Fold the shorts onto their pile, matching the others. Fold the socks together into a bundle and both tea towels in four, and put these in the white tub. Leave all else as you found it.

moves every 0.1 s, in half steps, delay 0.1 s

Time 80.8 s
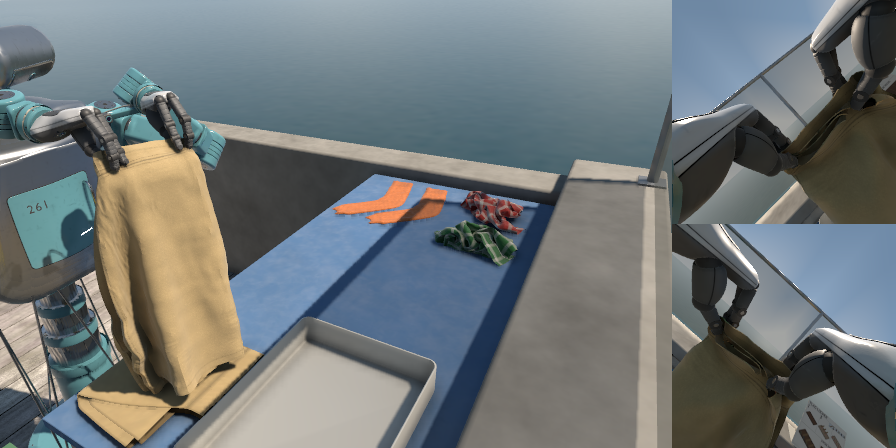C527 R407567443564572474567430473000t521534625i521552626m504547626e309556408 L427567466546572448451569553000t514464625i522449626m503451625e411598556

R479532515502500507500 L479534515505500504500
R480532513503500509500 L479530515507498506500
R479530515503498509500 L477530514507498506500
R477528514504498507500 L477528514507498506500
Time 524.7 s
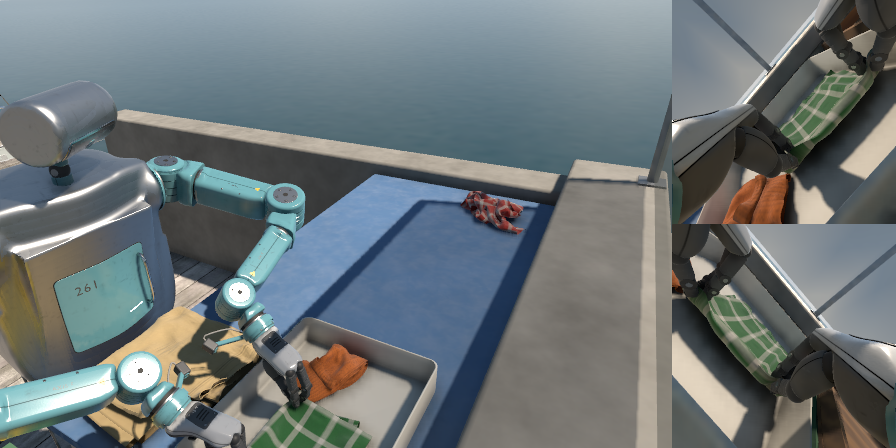C527 R454679383524596486591472468000t513534625i521547625m505550626e359623360 L475679419525596486427528562000t515465625i521451625m504452626e467621509

R487516509503500505500 L487516509502500507500
R489512507503500505500 L490512505503500505500
R492510506 L493510504
R495506503501500502500 L493508502501500502500
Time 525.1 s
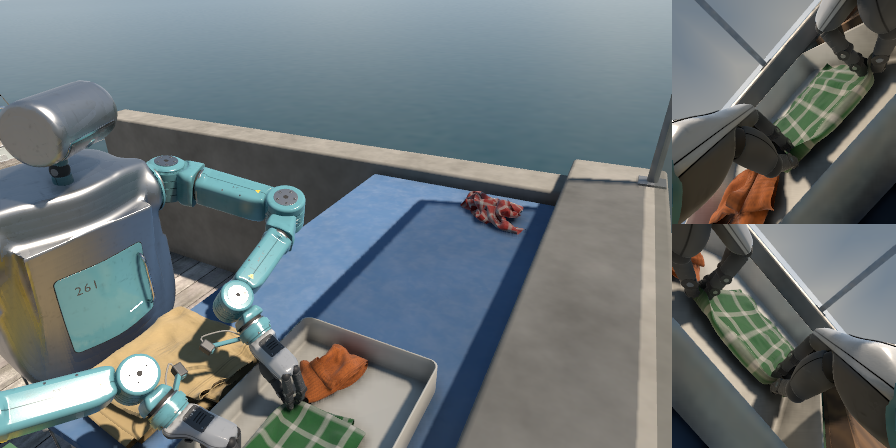C527 R452682384521597488591476467000t513534625i521547625m505550626e358624360 L473682420522597487426525562000t515465625i521451625m504452626e467622510

R498504501
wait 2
Li497524487
Rt507538482m500487492 Lt505463482i497523487
Rt505528489i498487493m499494495 Lt503473489i498514493m501505496
Rt503507497i500507499m499509499 Lt501494497i500495499m500490499
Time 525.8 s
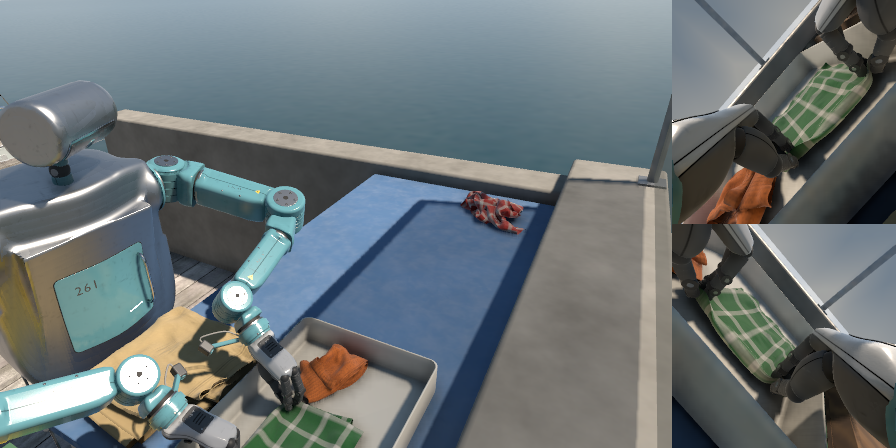C527 R451682384521597488591476467000t513534625i521547625m504550626e358624360 L472682421521597487426524562000t515465625i522450625m504451626e467623510

Rt502491500i500519502m500517500 Lt500510500i499482501m500482501
Rt503488500i500522500m501515499 Lt500514500i497478501m499485500
Rt501486501i499519500m501514500 Li498483500m500485500
Rt500494500i499508499m500506500 Lt500507500i499494499m500493499
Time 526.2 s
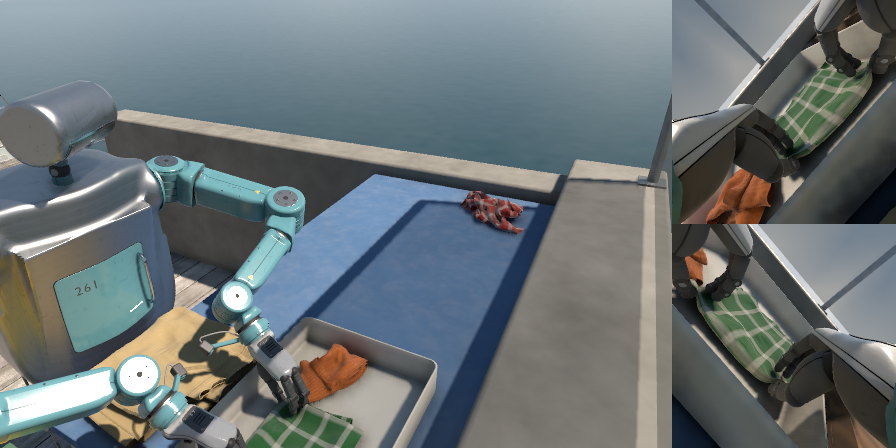C527 R451683385521597488591476467024t515527624i522566625m504566625e358624360 L472683421521597488426524563024t515473624i522433626m504435626e467623510

Ri500501500 Lt500501500
Li500501500
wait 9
L499500502
R498500499501500502500 L499500502501500502500
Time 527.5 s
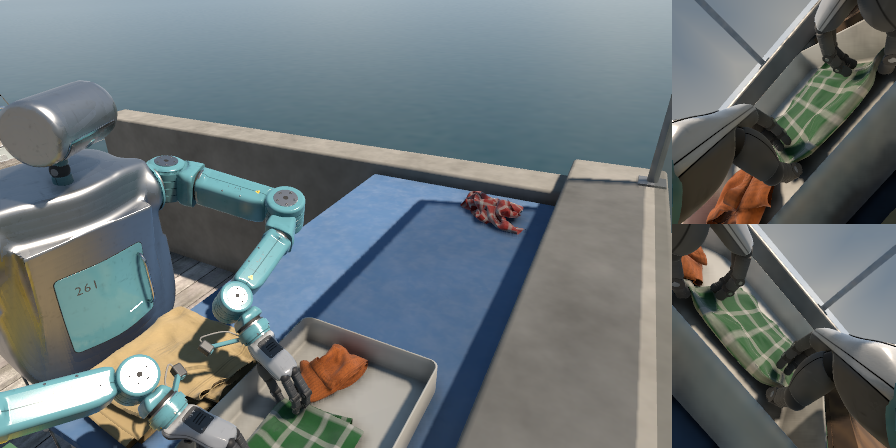C527 R451683384521597488591476467032t515523624i522570625m504570625e358624360 L472683421521597488426524562031t515476624i521430625m504430625e467623510

R498500499503500505500 L499500502505500506500
R498500499506500508500 L499500502506500508500
R497500503507498511500 L497500503507502511500
R492498506508498515500 L493498504510502516500
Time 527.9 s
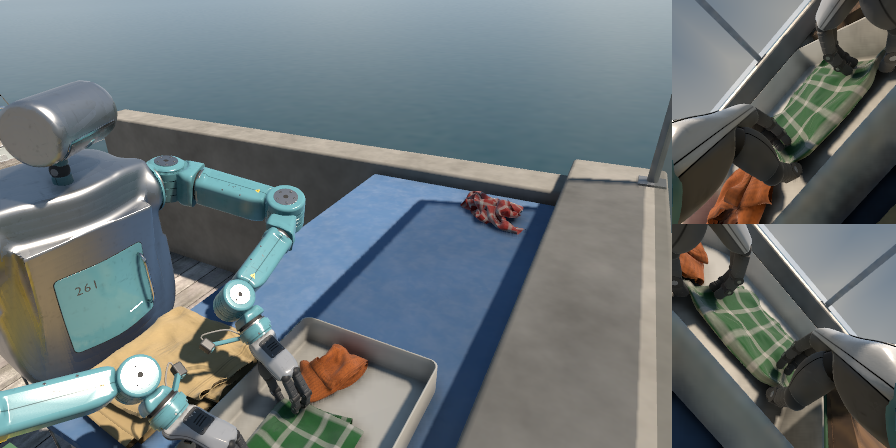C527 R451683385515598491593483467032t515523624i522570625m504570625e359622360 L472683421515598491425517564031t515476624i521430625m504430625e467622510

R489496507509500517500 L490496505511500518500
R491490503510500516500 L490490505508500515500
R495484503507500511500 L494484505505500510500
R498472499e503476497 L498472501
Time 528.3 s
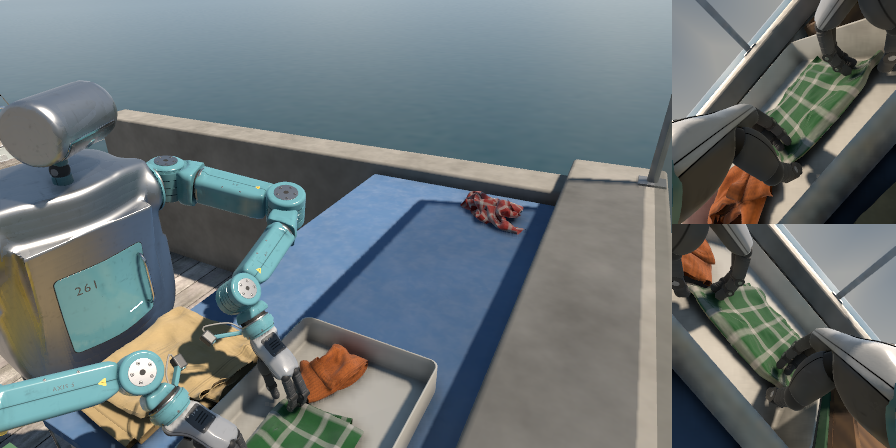C527 R449681386506600497594494466032t515523624i522570625m504570625e360620360 L470681423505600497424506564031t515476624i521430625m504430625e467620510

R502462499500500500500e501472496 L502462499501500498500
R503456497499500498500 L503456497
R505454497497500497500 L505454497499500498500e502470499
R505456497497500497500 L505456497499500498500
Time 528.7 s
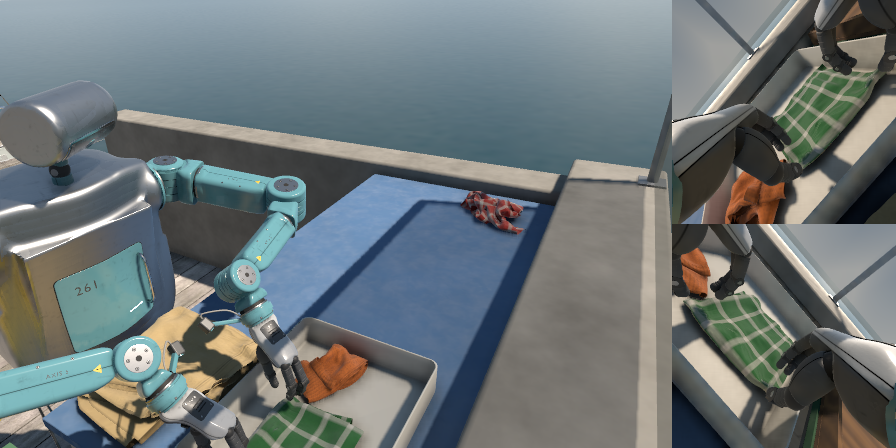C527 R449673386506600497594494466032t515523624i522570625m504570625e360615360 L470673422505600497424506564031t515476624i521430625m504430625e468616510

R505460497499500498500 L507458498497500495500
R504460495499500496500 L508462500
R504462493497500495500 L510462503499500498500
R502462492 L511462505497500495500
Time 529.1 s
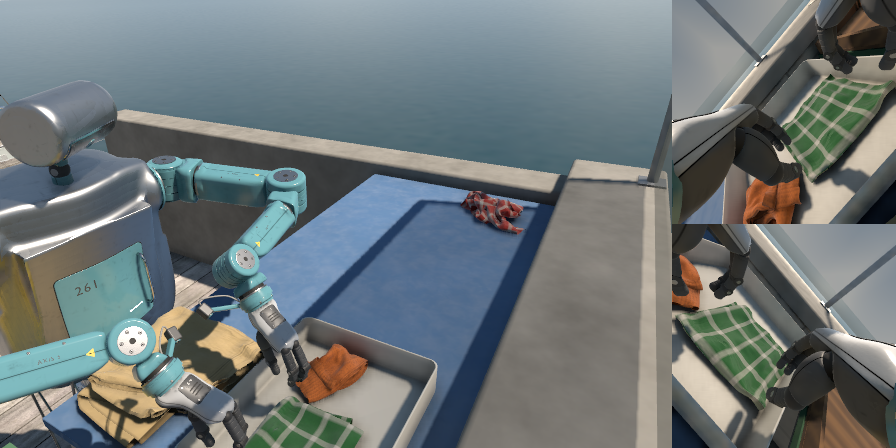C527 R450663384509599495594490467032t515523624i522570625m504570625e359610359 L472663422508600496424509564031t515476624i521430625m504430625e469610511

R503462490497500497500 L510462507
R503464490497500495500 L512464508497500497500
R503464490 L516464509497500497500
R502464488499500498500e494478498 L517464511499500496500e503476518
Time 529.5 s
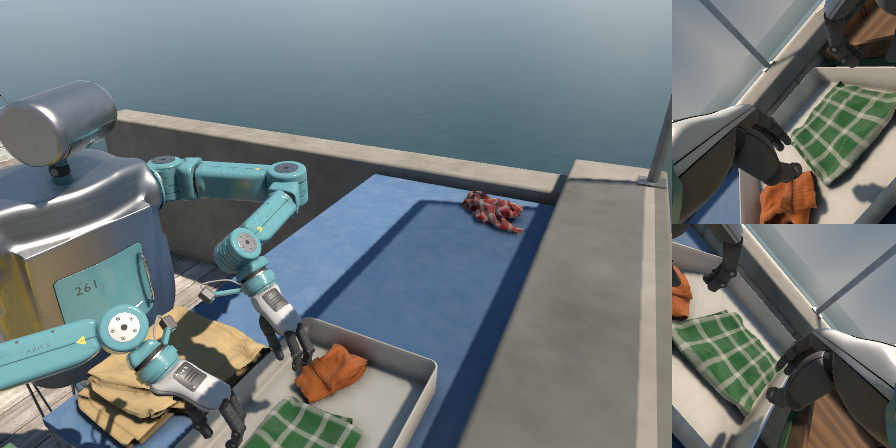C527 R451655382511599494593487467032t515523624i522570625m504570625e358607358 L475655424511599493424513564031t515476624i521430625m504430625e469607515

R502464486497500497500e492478498 L517464513499500496500e503476518
R502468488497500495500e492482498 L515468513e502482515
R501472490 L514474510499500498500e502488515
R501476490499500498500 L514476508497500497500e501486517
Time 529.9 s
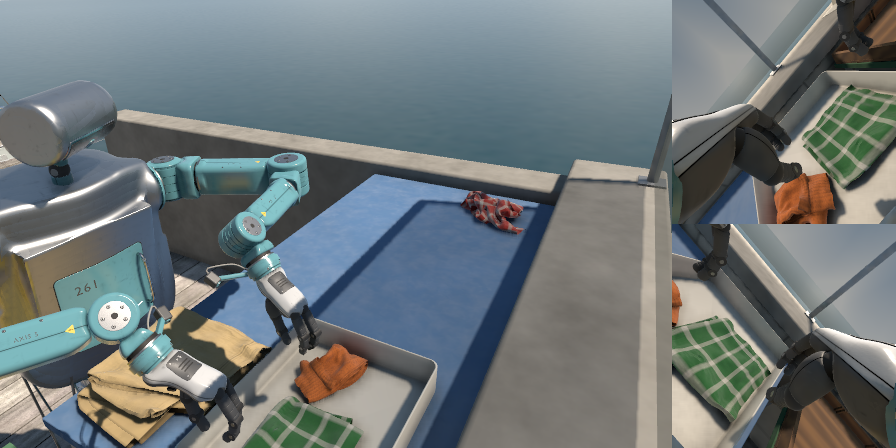C527 R451648380514599492593484467032t515523624i522570625m504570625e356603358 L478649426514599493425515564031t515476624i521430625m504430625e470603518

R500482492 L512480510e500492513
R502486494 L508486507
R501490496501500498500 L505492504501500498500
hold
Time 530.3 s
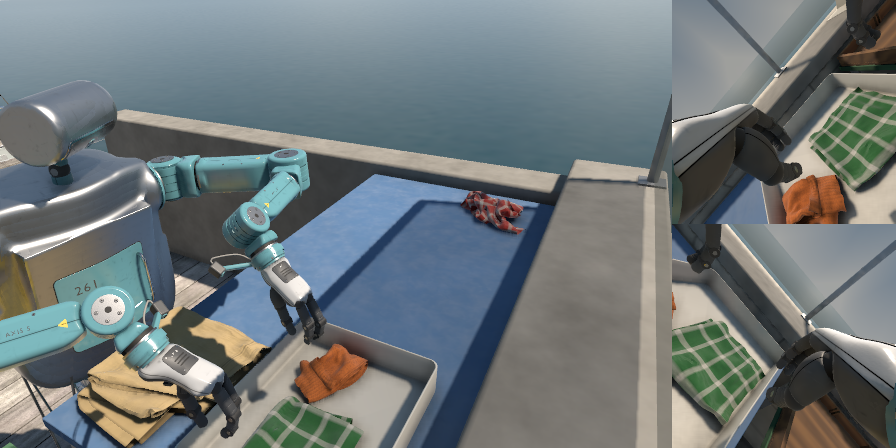C527 R452645378515599492593483467032t515523624i522570625m504570625e355602357 L480645428515599492425517564031t515476624i521430625m504430625e470601520

R501498498 L499498502
hold
hold
B500501500
B500505502
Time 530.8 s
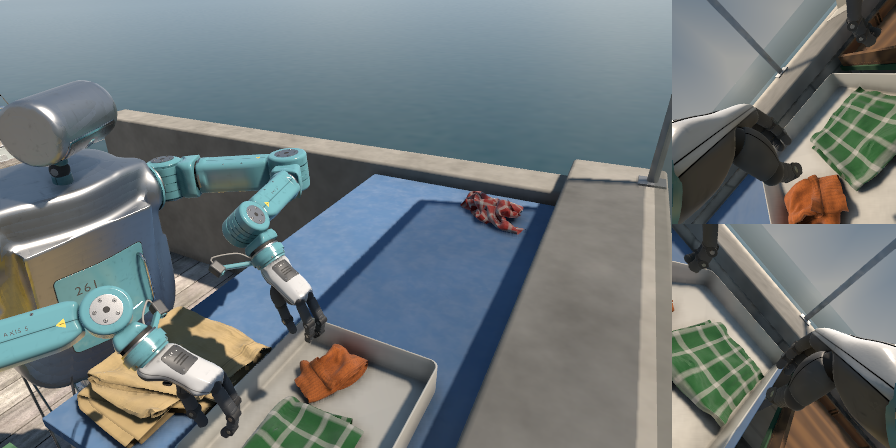C527 R452645378515598492593483467032t515523624i522570625m504570625e355602357 L480645428515598492425517564031t515476624i521430625m504430625e470601520

B500513505
B500523509
L503500503 B499533513
B499542516
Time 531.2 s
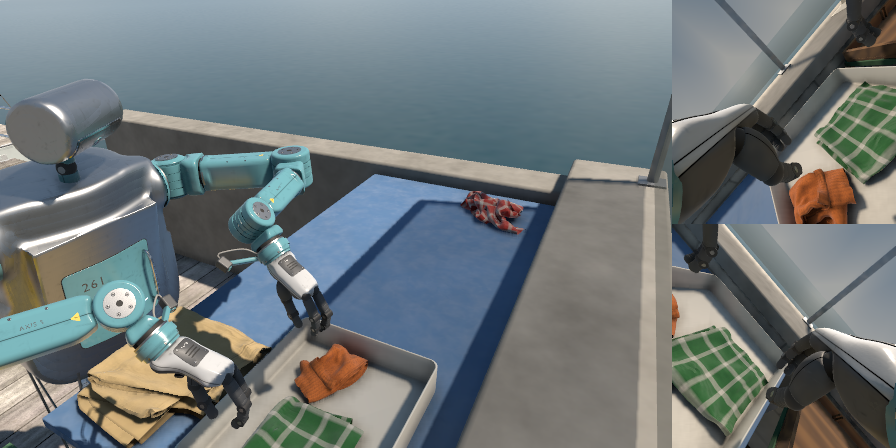C527 R456645384516598492593483468032t515523624i522570625m504570625e360602362 L484645434516598492424517563031t515476624i521430625m504430625e472601526

B499549519
B499554522
B499559524
B498564525
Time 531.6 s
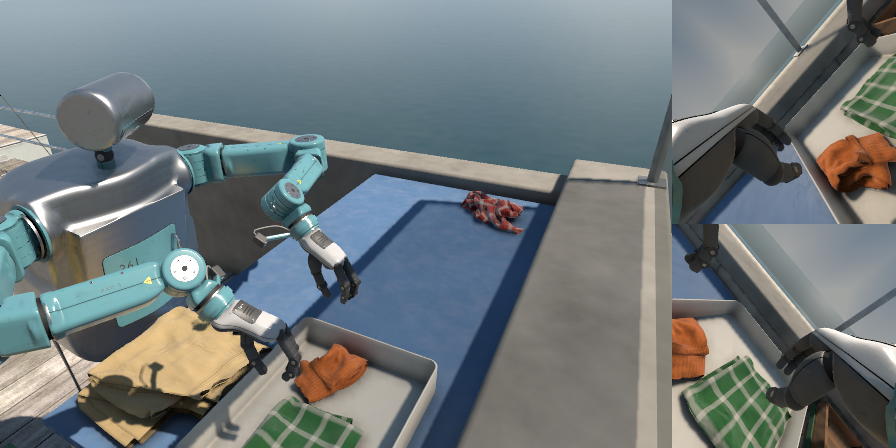C527 R473645408516598493595483474032t515523624i522570625m504570625e379602381 L498645460516598493421517558031t515476624i521430625m504430625e481601551

B498567526
B498567526
B498567526
B498566526
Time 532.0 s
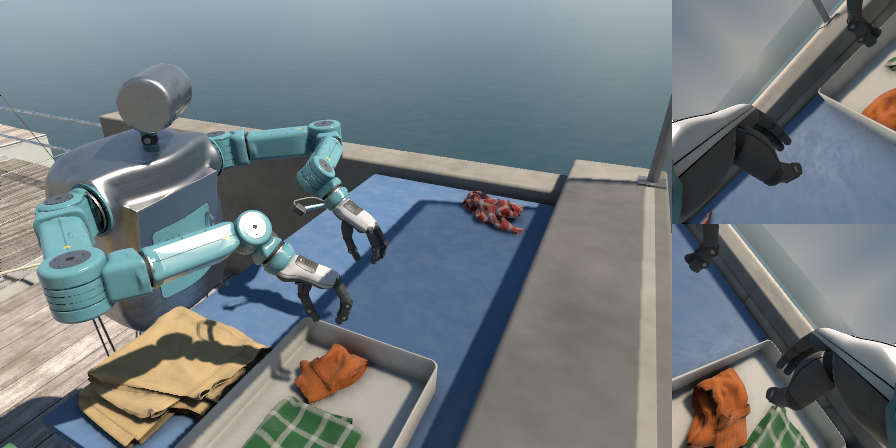C527 R497645449516598495597483482032t515523624i522570625m504570625e408602416 L518645502516598494416517551031t515476624i521430625m504430625e493601596

B498563525
B498558523
B499553521
B499547518
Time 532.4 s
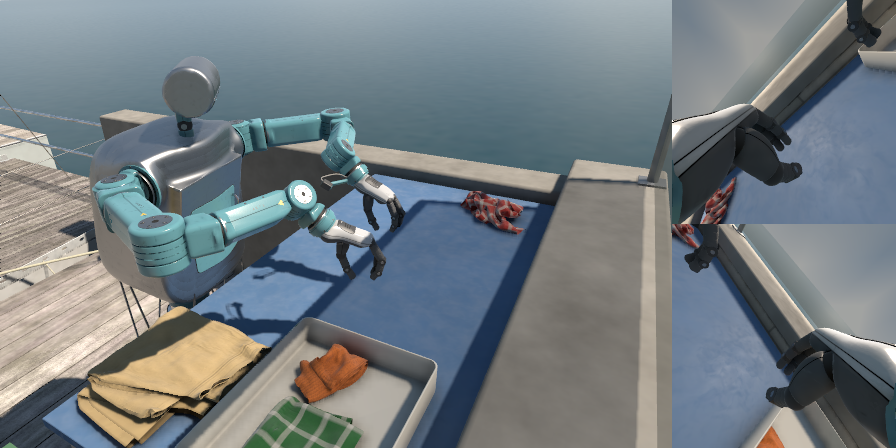C527 R513645480517598495598483489032t515523624i522570625m504570625e423602437 L529645535517598495412517545031t515476624i521430625m504430625e498601622

B499539515
B500531512
B500522509
B500512505
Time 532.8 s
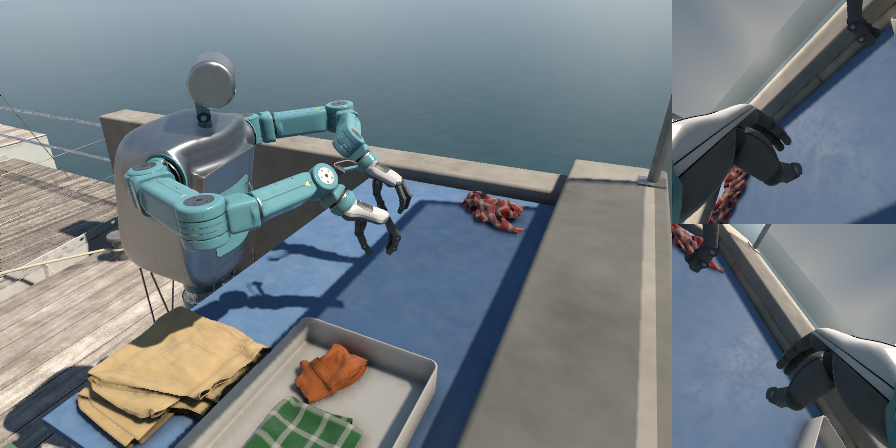C527 R523645505517598496598483494032t515523624i522570625m504570625e437602459 L537645561517598496410517541031t515476624i521430625m504430625e501601647

B500505502
B502506502
B506514504
B510524507
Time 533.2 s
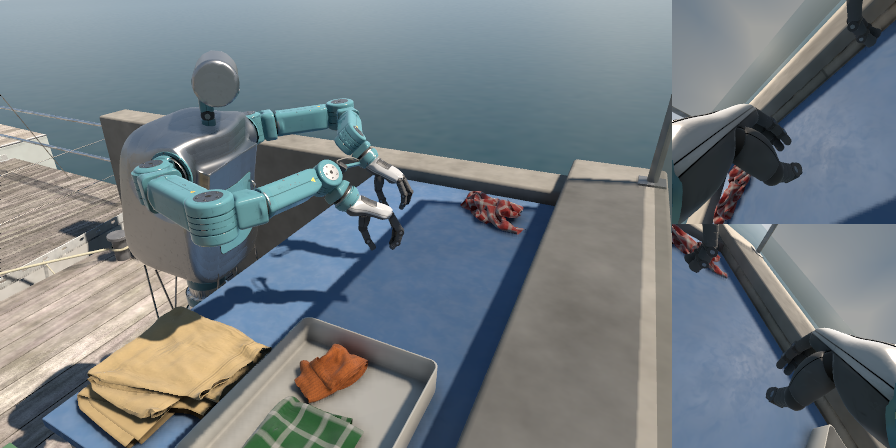C527 R525645508517598497598483495032t515523624i522570625m504570625e439602461 L538645564517598497410517540031t515476624i521430625m504430625e502601649

B513533510
B515540512
B517547514
B519552515
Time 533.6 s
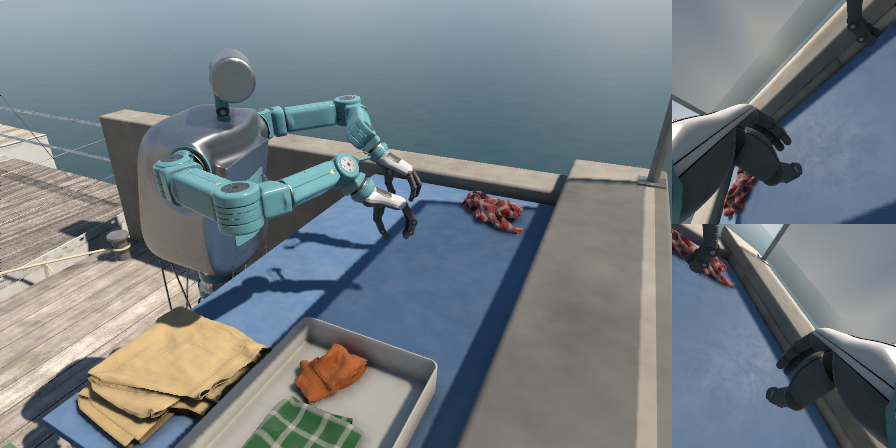C527 R536645523517598497598483498032t515523624i522570625m504570625e451602473 L548645579517598497409517537031t515476624i521430625m504430625e509601664

B521557516
B523560518
B523562519
B523563519
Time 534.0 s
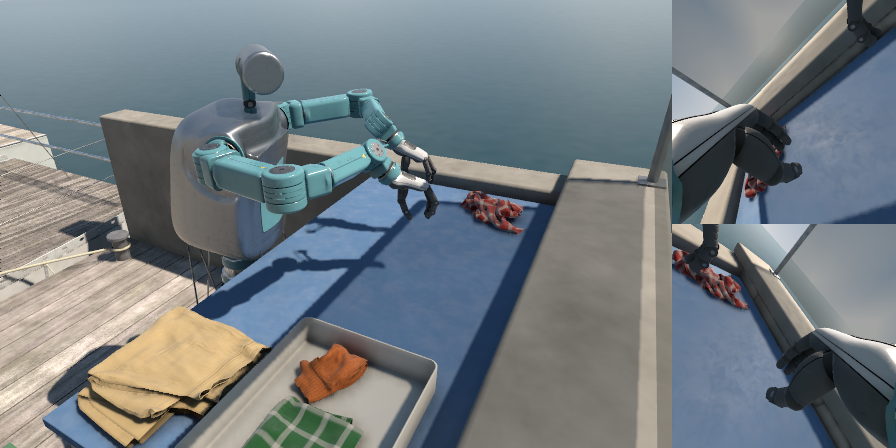C527 R555645551517598498598483502032t515523624i522570625m504570625e473602497 L564645608517598498407517533031t515476624i521430625m504430625e521601690

B523563518
B523562518
B522559517
B521555516
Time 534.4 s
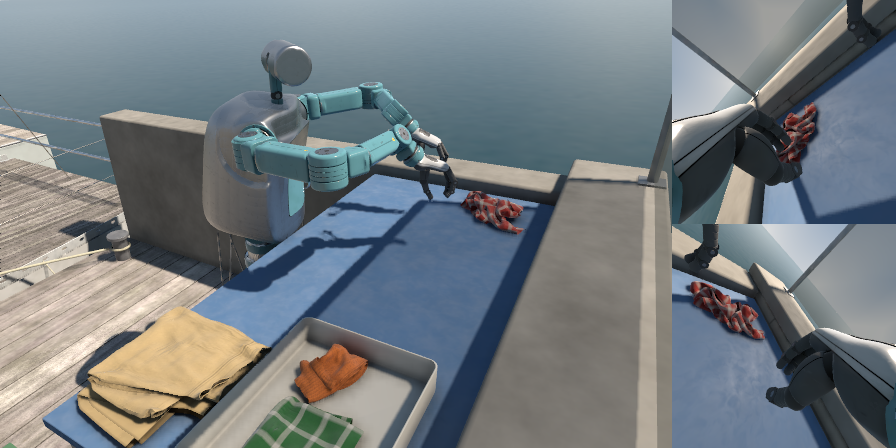C527 R575645585517598499598483508032t515523624i522570625m504570625e496602526 L580645642517598499405517527031t515476624i521430625m504430625e533601721

B519550515
B517545514
B514538511
B511530509
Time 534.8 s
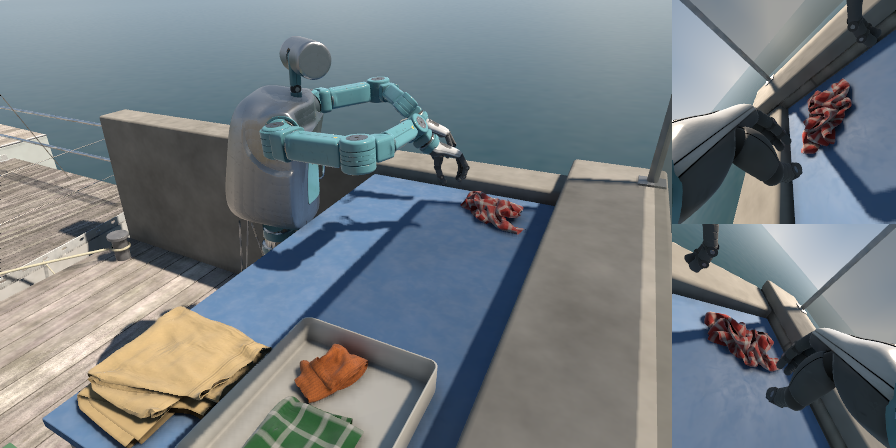C527 R591645615517599500598483513032t515523624i522570625m504570625e516602555 L594645673517599500404517523031t515476624i521430625m504430625e542601752

B508521506
B505512504
hold
hold
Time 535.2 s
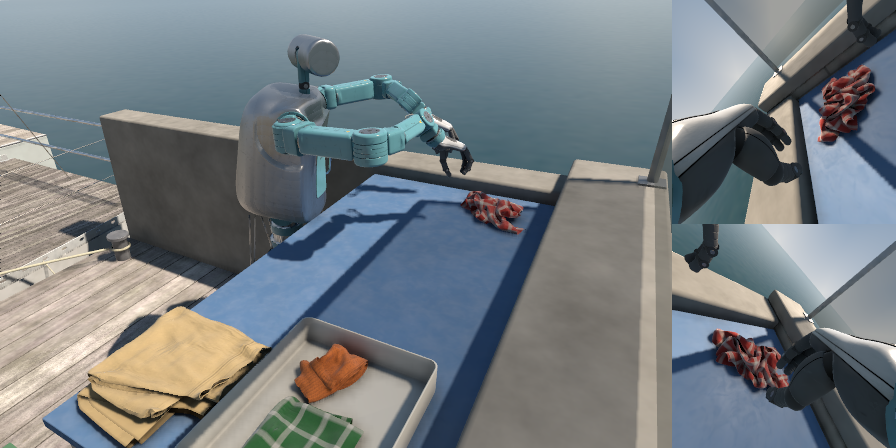C527 R596645626517599500597483515032t515523624i522570625m504570625e521602562 L597645683517599500404517521031t515476624i521430625m504430625e544601759

hold
hold
hold
hold
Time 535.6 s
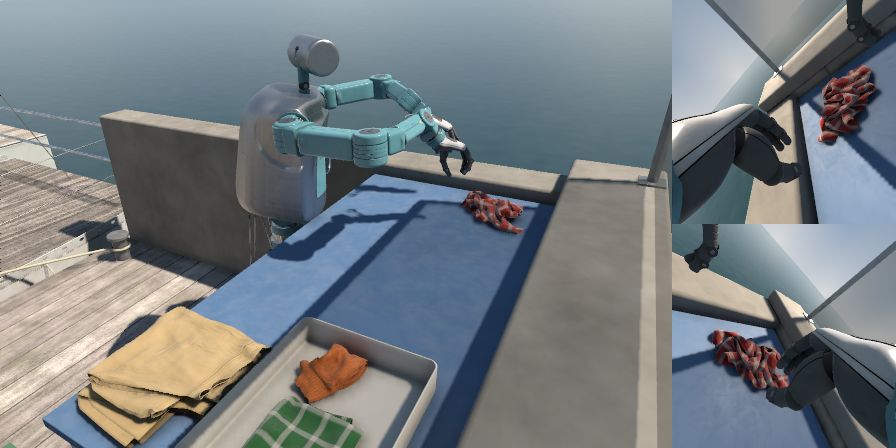C527 R595645625517598500597483515032t515523624i522570625m504570625e520602561 L597645682517598500404517521031t515476624i521430625m504430625e544601759

hold
L499502498500502500500t500498500i500502500m500502500
L500504494500506500500t500495500i500503500m500501500
L499508489499512502500t500499500i500502500m500502500
L500510485499514502500t500495499i500503499
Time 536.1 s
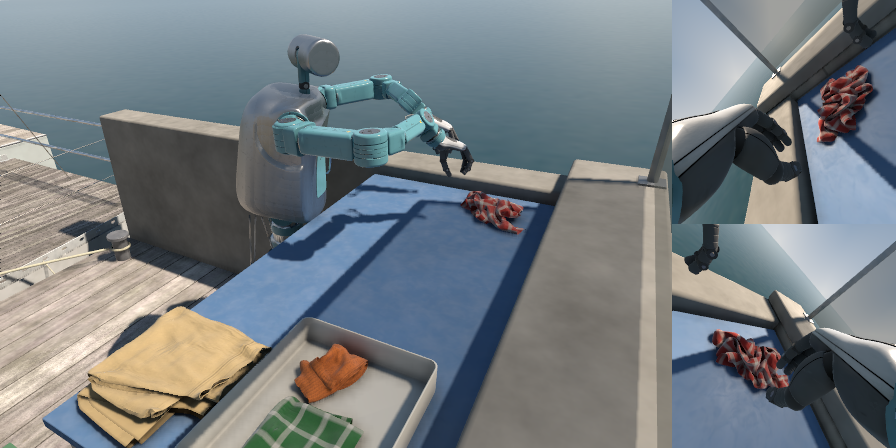C527 R596645625517598500597483515032t515523624i522570625m504570625e521602561 L597646682517599500404517524027t516473624i521432625m504431625e544601759

L501512484499516502500t500501500i501500500
L500516479499520502500i500499500
L501520475499526502500
L500522473501528502500
